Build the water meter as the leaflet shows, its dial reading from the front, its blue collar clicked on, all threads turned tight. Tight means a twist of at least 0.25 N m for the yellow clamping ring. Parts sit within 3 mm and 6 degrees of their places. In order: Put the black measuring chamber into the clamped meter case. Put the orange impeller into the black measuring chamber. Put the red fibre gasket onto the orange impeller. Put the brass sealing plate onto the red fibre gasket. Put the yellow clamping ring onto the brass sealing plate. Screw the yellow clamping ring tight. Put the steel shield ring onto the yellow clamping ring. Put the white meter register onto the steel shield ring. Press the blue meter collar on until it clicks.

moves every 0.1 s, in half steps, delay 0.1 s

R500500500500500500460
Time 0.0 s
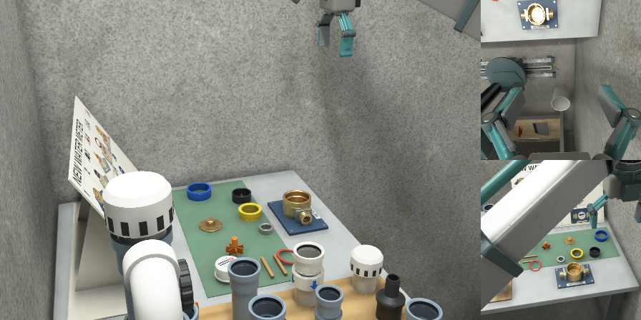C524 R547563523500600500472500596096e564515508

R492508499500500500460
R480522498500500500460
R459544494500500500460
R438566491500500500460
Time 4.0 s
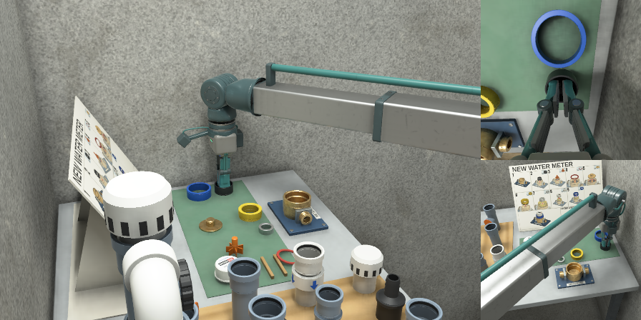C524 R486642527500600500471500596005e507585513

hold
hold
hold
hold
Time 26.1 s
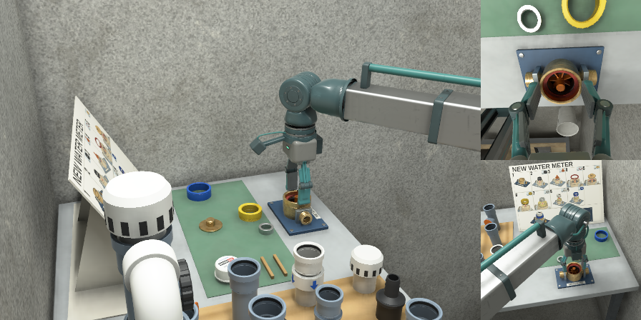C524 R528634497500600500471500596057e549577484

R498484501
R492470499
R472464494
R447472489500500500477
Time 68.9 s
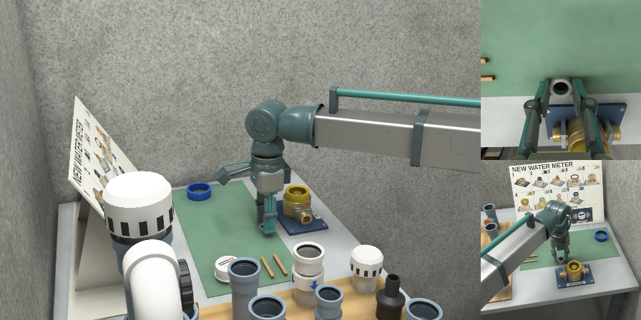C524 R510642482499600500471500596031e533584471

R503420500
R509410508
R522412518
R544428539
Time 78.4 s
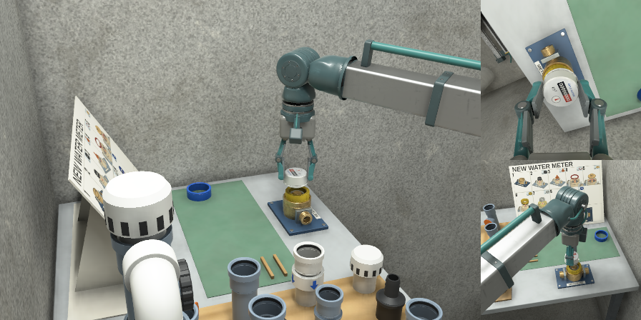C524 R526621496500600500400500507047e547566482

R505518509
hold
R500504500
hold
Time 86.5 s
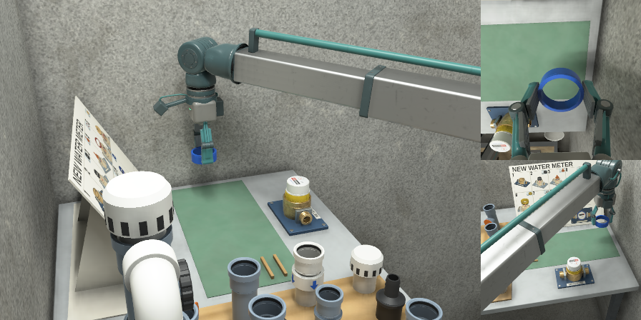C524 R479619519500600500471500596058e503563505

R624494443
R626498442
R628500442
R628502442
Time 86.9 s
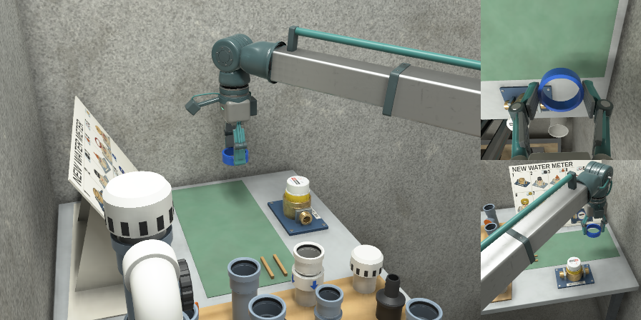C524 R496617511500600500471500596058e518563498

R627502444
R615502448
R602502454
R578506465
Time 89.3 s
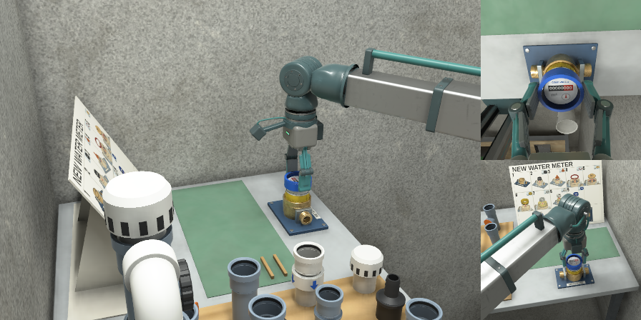C524 R527626497500600500471500596058e549571484

R500514500
R500514500
R500514500
R500514500
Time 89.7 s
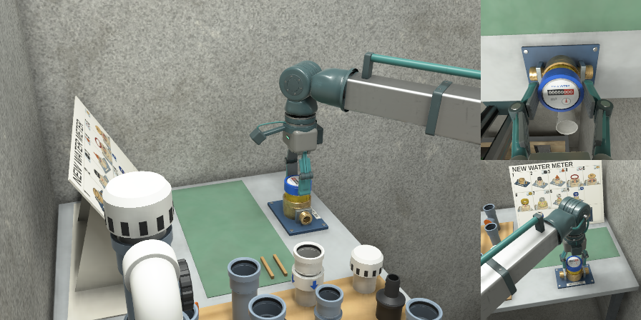C524 R527629497500600500471500596058e549573484

R500514500
R500514500
R500514500
R500514500
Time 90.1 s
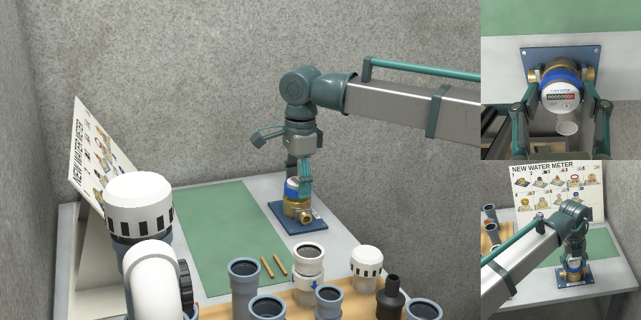C524 R527631497500600500471500596058e549574484

R500512500
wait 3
R500506500
R500512500
R500516500
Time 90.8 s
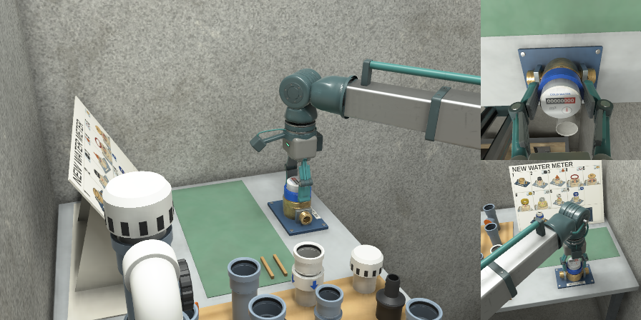C524 R527632497500600500471500596058e549576484

R500520500
R500524500
R500528500
R500528500
hold
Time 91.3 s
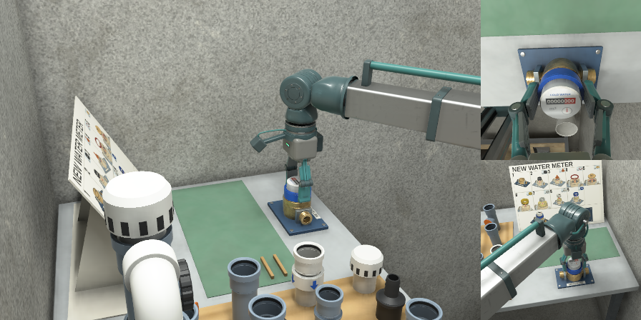C524 R527633497499600500470499595058e549577484

hold
hold
hold
hold
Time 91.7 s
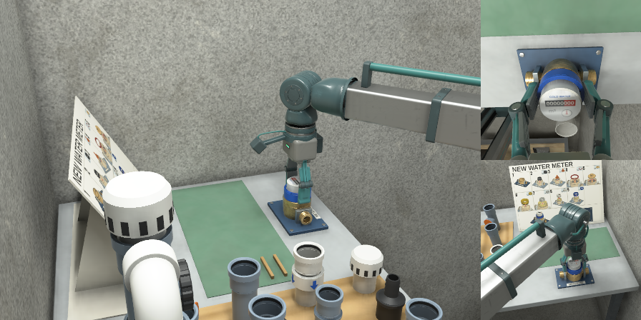C524 R527634497499600500470500595058e549577484

R500514500
R500506500
R500500500
R500494500
R500492500
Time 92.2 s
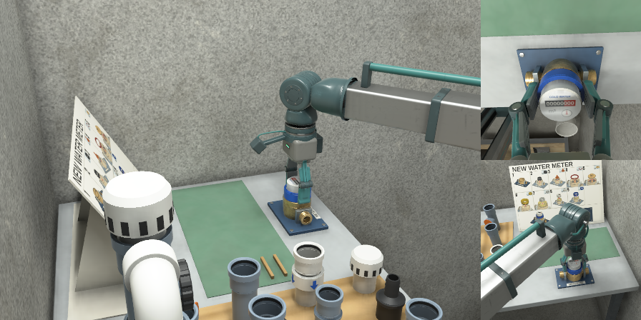C524 R527633497500600500470500595058e549577484

hold
hold
R500500500500500500500
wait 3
R500500500500500500510
hold
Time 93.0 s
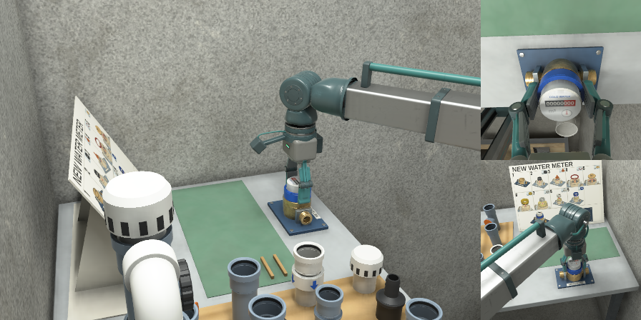C524 R527633497500600500470500595058e549577484

hold
hold
hold
hold
R502478499500500500517
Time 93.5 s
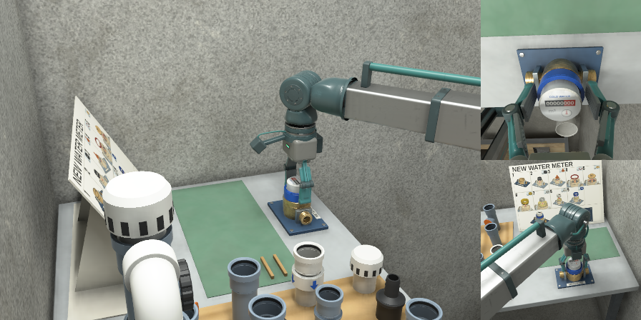C524 R527633497500600500470500595068e549577484

R502454499
R502424499
R505406496
R517394489
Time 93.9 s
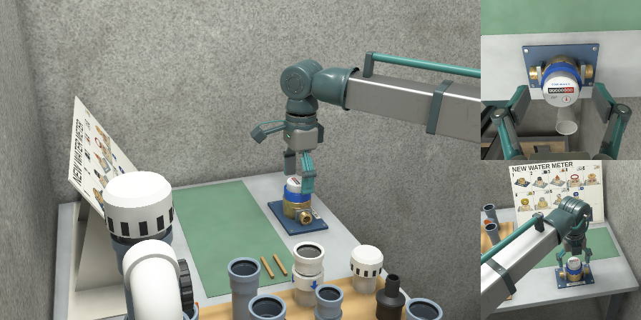C524 R528624497499600500470500595085e549568483

R535394477
R558404463
R572420455
R568442457
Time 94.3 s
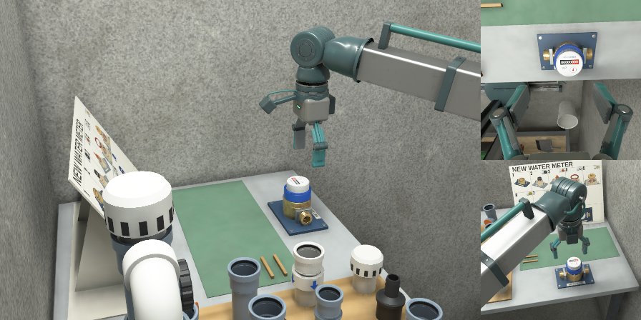C524 R535608492499600500470499595085e556555479

R556460465
R534478478
R517490489
hold
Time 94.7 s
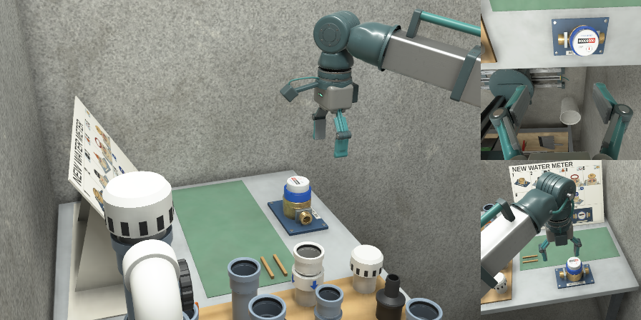C524 R542603488499600500470499595085e563551475

hold
hold
hold
hold
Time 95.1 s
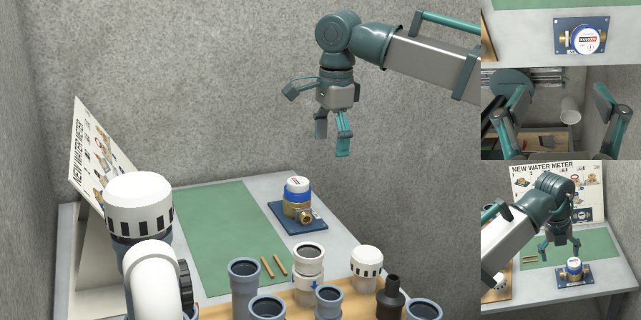C524 R542602488500600500470500595085e563551474

hold
hold
hold
hold
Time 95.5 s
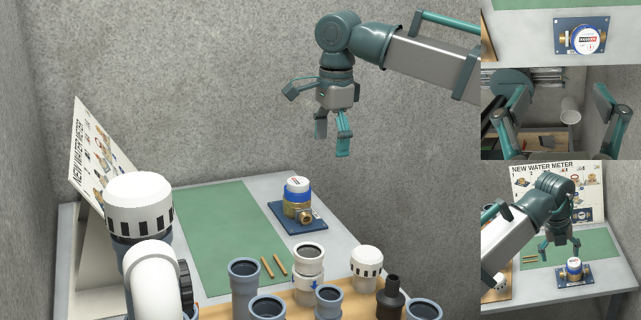C524 R542602488500600500470500595085e563551475

hold
hold
hold
hold
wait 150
done
